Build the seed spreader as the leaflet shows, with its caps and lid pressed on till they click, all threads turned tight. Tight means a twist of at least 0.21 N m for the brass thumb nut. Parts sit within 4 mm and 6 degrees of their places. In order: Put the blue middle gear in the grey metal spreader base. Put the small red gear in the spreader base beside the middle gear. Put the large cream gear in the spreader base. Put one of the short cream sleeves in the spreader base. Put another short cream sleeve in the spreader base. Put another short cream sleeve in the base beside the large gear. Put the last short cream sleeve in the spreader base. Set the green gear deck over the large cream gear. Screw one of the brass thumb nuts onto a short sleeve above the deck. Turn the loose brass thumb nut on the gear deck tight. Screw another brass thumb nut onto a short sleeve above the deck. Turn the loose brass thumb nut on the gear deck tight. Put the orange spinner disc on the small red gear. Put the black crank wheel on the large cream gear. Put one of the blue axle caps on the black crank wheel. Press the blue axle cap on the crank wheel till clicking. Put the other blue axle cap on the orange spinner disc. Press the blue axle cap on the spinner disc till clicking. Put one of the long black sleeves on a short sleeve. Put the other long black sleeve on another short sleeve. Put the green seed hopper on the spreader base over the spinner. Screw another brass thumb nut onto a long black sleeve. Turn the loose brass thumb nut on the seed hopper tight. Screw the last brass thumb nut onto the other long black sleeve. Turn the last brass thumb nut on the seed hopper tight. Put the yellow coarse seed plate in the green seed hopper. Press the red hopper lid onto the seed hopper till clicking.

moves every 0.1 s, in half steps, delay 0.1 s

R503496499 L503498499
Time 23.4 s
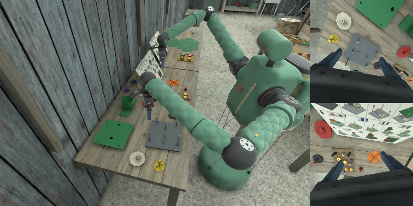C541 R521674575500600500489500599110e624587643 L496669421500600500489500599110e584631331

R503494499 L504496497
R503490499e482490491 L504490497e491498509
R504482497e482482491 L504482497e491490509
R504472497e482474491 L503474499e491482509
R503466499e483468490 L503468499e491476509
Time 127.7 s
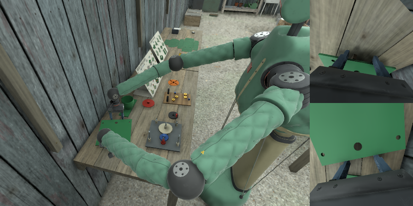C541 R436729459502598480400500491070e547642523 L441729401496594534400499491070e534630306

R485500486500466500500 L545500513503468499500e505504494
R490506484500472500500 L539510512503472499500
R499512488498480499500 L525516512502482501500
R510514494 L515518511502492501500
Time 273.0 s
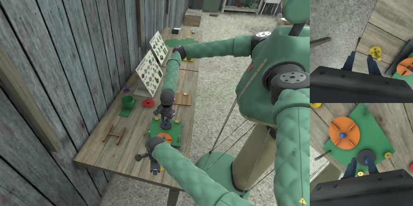C541 R524708437500600500422500562030e557637556 L507709353500600501506499600036e581610260

R515502607e547488582
R517502608
R517502608
R517504612
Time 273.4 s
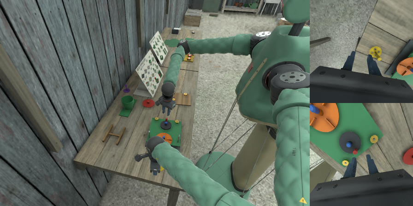C541 R527709460500600500422500562030e568634575 L507709353500600501506499600036e581609260

R514502609
R514502609e562482570
R515504612e565478569
R516504610e565480562
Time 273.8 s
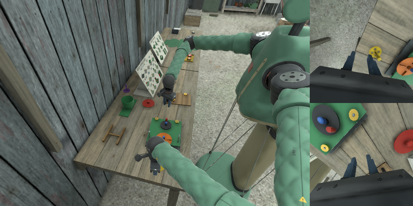C541 R530710483500600500422500562030e583631593 L507709353500600501506499600036e581609260

R517504608e569484560
R516502605e568484553
R514502604e567482550
R513502597
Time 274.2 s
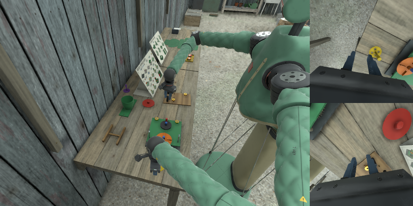C541 R533711506500600500422500562030e599626607 L507709353500600501506499600036e581609260

R512504581
R509512560
R506520538
R504520520
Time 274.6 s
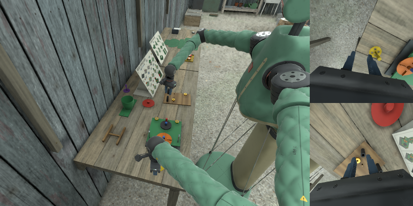C541 R534713522500600500422500562030e612623615 L507709353500600501506499600036e581609260

R503516508
hold
hold
hold
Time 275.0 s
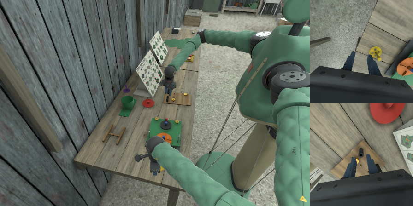C541 R535716523500600500422500562030e613625616 L507709353500600501506499600036e581610260

hold
R503512499
R501526498
R499534497
R500534500e484514488
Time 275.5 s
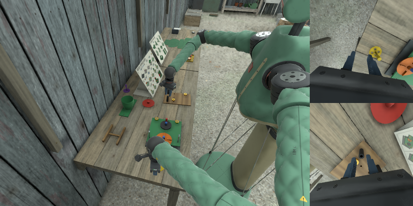C541 R535719523500600500422500562030e613626615 L507709353500600501506499600036e581610260

R503530499
R502522501
R504512502
hold
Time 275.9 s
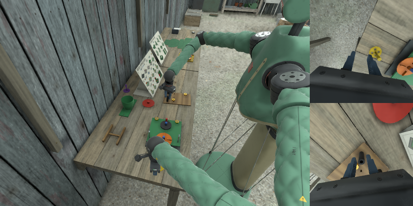C541 R534726523500600500422500562030e611629614 L507709353500600501506499600036e581610260

hold
R502498501500500500470
hold
hold
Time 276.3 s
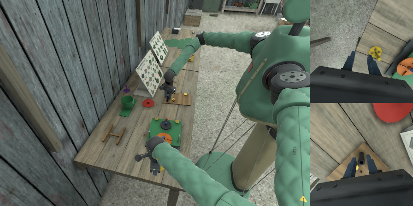C541 R534726523500600500422500562024e612629614 L507709353500600501506499600036e581610260

hold
R502494501
R503482499
R500466496
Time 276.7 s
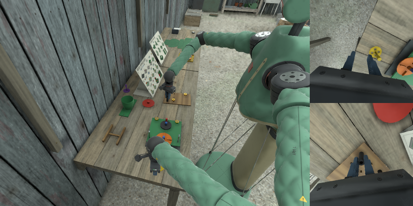C541 R534726523500600500422500562016e611629614 L507709353500600501506499600036e581610260

R495452482
R490444462
R479452432499500502500
R471464413e421502451
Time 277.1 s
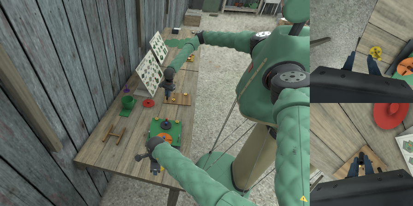C541 R532716517500600500422500562016e609626613 L507709353500600501506499600036e581610260

R466468399e411506440
R465468397497500501500e413506436
R469470399
R470470401
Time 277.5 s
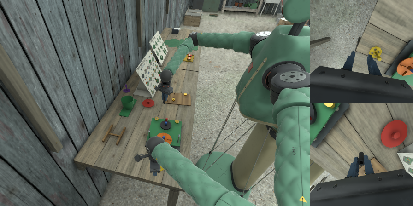C541 R525710495499600499422500563016e593627602 L507710353500600501506499600036e581609260

R468468400499500502500
R466468399e422502423
R467468398498500504500e425500420
R466468399e430504415
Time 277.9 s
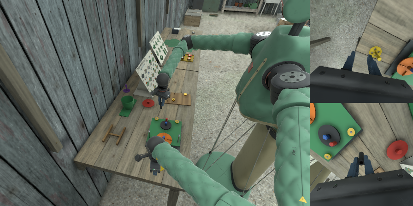C541 R517703474499600499422500563016e577628588 L507709353500600501506499600036e581610260

R467470398497500501500e433504413
R468470400497500501500e436498412
R468468400
R467466398
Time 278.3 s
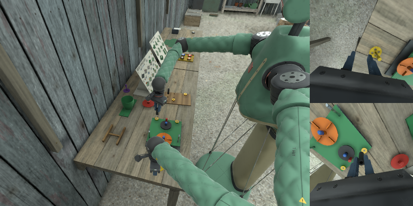C541 R510698452498600497422500563016e563627571 L507709353500600501506499600036e581609260

R469468403498500504500
R469470403
R472470411e456492406
R475474422497500501500e465492417
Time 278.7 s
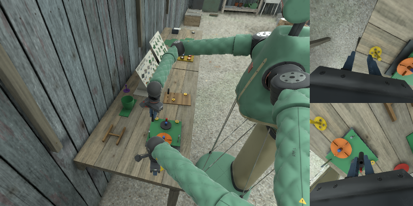C541 R502691430497600497422500563016e552627552 L507709353500600501506499600036e581610260

R480486440
R487496454
R494504475
R499510493
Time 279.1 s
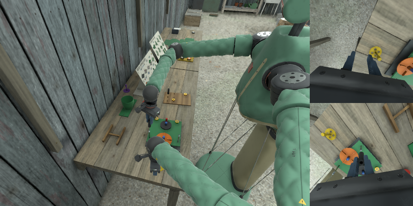C541 R498689418497600496422500563016e547625539 L507709353500600501506499600036e581609260

R502508501
hold
hold
hold
hold
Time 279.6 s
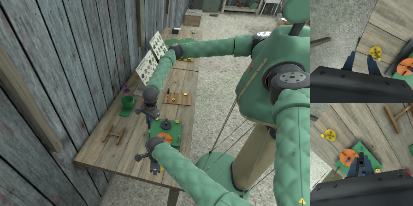C541 R498691417497600496422500563016e546626537 L507709353500600501506499600036e581609260

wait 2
R503496504
hold
R504496502
hold
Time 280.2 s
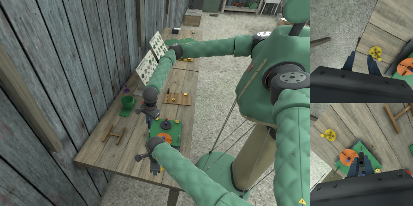C541 R498691418497600496422500563016e547626538 L507709353500600501506499600036e581609260

R504504502
R504514502
R504522502
R504522502
R504518502
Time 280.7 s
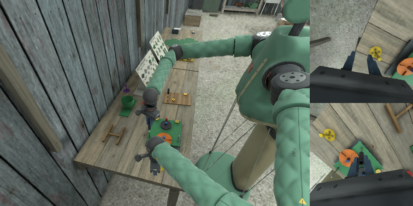C541 R498694418497600496422500563016e547628537 L507709353500600501506499600036e581609260

R502516501
R504516502
R504516502
R504516502
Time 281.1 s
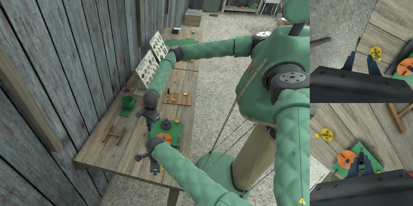C541 R498699418497600496422500563016e548631537 L507709353500600501506499600036e581609260

R504514502
R504508502
R504506502
hold
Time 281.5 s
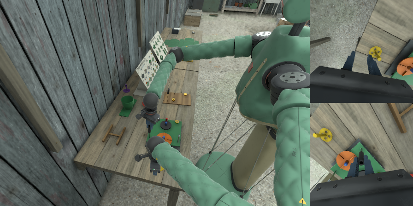C541 R498701418496600496422500563016e548632537 L507709353500600501506499600036e581609260

hold
R504502502e495498487
R503498504e495500487
R501498503e495500487
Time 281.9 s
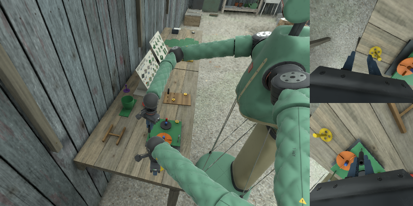C541 R498701418496600496422500563016e548631537 L507709353500600501506499600036e581609260

Re497504488
R502496501
R503496499
hold
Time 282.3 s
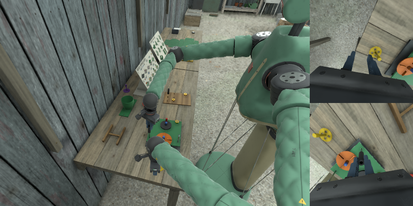C541 R498702418497600496422500563016e548631537 L507709353500600501506499600036e581609260

R504496500
R504496500
R506496501
R505496503
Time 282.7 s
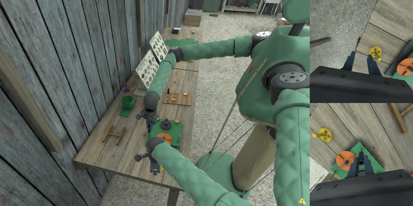C541 R498701418496600496422500563016e548631537 L507709353500600501506499600036e581609260

hold
hold
R505496504
hold
R503496504
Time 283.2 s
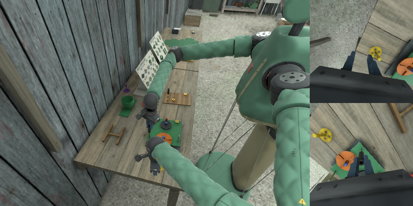C541 R498701418496600496422500563016e548631537 L507709353500600501506499600036e581609260

hold
R501496503
hold
R502498501
hold
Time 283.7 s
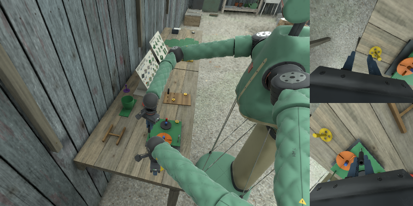C541 R498701418497600496422500563016e548631537 L507709353500600501506499600036e581609260

R504500502
R504502502
R504504502
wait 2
R504500502
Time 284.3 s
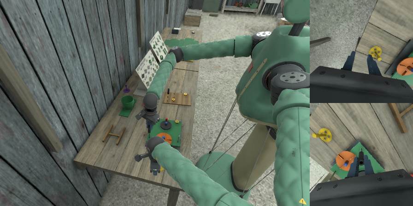C541 R498702418497600496422500563016e548632537 L507709353500600501506499600036e581609260

R504498502
R502498501
hold
R500498500
R503498499
hold
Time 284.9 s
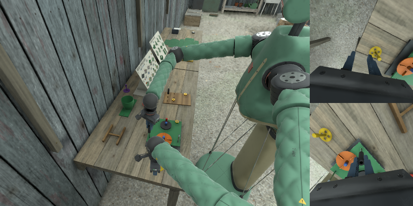C541 R498702418497600496422500563016e548632537 L507709353500600501506499600036e581609260

R505496498
hold
R506496501
hold
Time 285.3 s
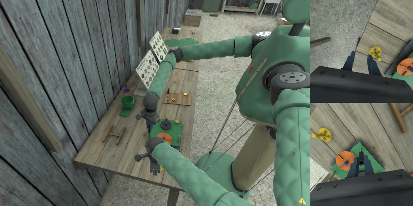C541 R498702418497600497422500563016e548632536 L507709353500600501506499600036e581609260

R507496503
hold
R506496505
R504496506
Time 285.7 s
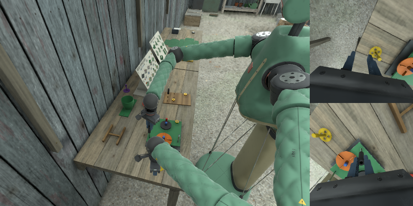C541 R498702418496600496422499563016e548632537 L507709353500600501506499600036e581609260

hold
R502496505
R500496504
R501496503
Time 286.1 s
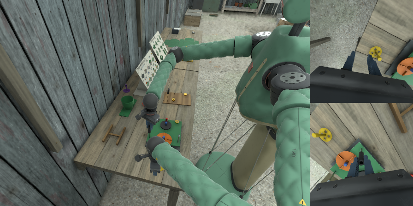C541 R498702418497600496422500562016e548632537 L507709353500600501506499600036e581609260

R499496502
R502498501
R504498502
hold
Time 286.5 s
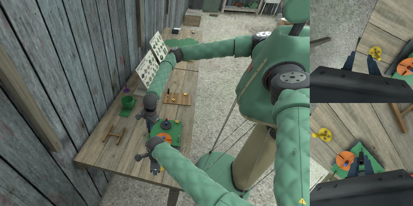C541 R498702418497600496422500563016e548632537 L507709353500600501506499600036e581609260

R505500503
hold
hold
R502504501504500495500
R502508501511500492500
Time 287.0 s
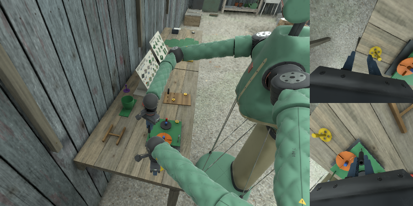C541 R498702418497600496422500563016e548632537 L507709353500600501506499600036e581609260

R503512499511500492500
R502518501
R502528501501500498500
R504536502
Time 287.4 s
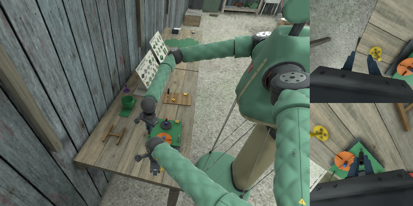C541 R498706417502600502422500563016e547632532 L507709353500600501506499600036e581609260

R504538502e501520480
R504536502
R504528502
R504516502
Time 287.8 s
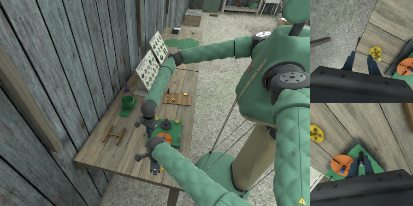C541 R498715417502600502422500563016e547636531 L507709353500600501506499600036e581610260

R504506502
hold
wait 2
R504496502500500500514
hold
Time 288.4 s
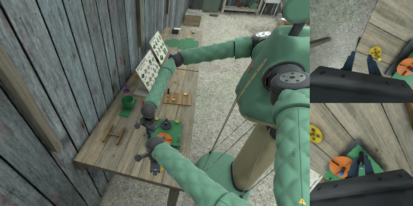C541 R498716417502600502422500563016e548637530 L507709353500600501506499600036e581609260

hold
hold
R501488503
R501472503
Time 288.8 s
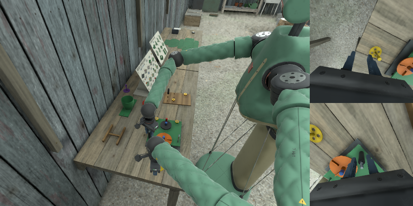C541 R498716417502600502422500563030e548637530 L507709353500600501506499600036e581610260

R501454503
R504436502
R508434515
R514444540e501470531
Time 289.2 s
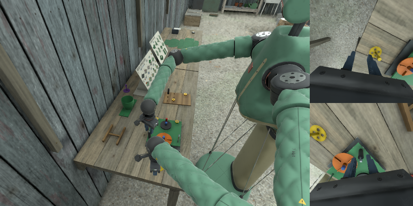C541 R498708418502600502422500563030e547634532 L507709353500600501506499600036e581610260

R521466568
R530488590
R534504605
R536508610499500502500e541500591
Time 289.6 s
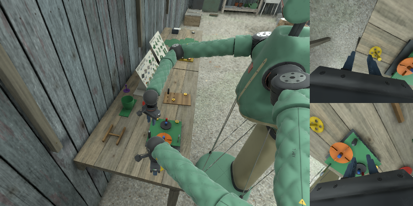C541 R502701430502600502422500563030e550629545 L507709353500600501506499600036e581610260

R537508609
R534506605
R535508608
R534508609e554496581
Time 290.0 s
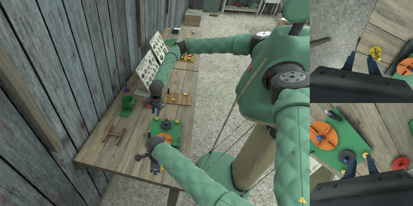C541 R509703453501600501422500563030e560629566 L507709353500600501506499600036e581609260

R535508608e557492580
R535506608e560492578
R537506609e566494576
R535506608500500500500e569494573
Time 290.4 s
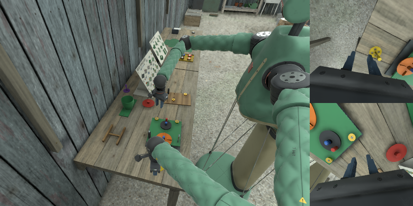C541 R516705476501600501422500563030e574627585 L507709353500600501506499600036e581610260

R534508605e568494566
R533508607e573492566
R533508607500500500500e574488562
R535508608e575490556
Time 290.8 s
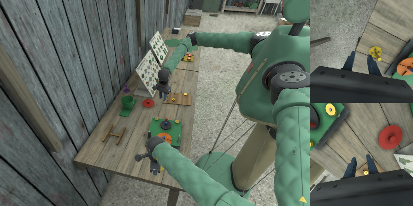C541 R523707499500600501422500563030e591624602 L507709353500600501506499600036e581609260

R535508608e578486555
R534508609
R533506607497500501500
R535506608
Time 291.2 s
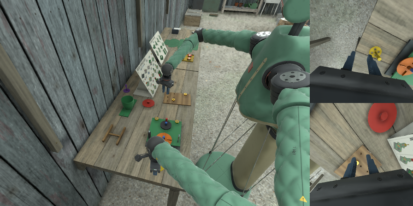C541 R529709521500600501422500563030e609621614 L507709353500600501506499600036e581609260

R533506602
R528506589e559486526
R523510573e542488518
R515518552
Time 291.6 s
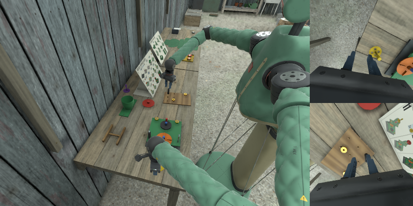C541 R536711543500600500422500563030e627618623 L507709353500600501506499600036e581609260

R510524529
R507520514
R503512504
hold
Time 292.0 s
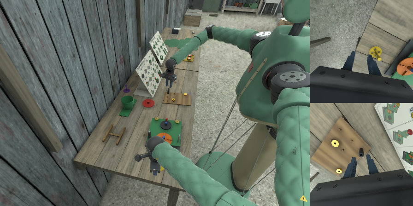C541 R538715550500600500422500563030e632618625 L507709353500600501506499600036e581610260

hold
hold
R504512500
R503526499
